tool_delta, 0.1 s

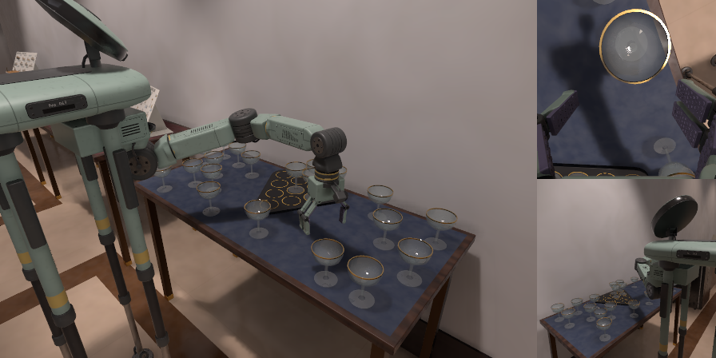R 141 554 831, 0 100 0, -94 0 -34, 106. Base. Camera 714, -1 44 90, 100 3 0

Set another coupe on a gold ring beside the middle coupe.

R534508506500500506500 B500500500
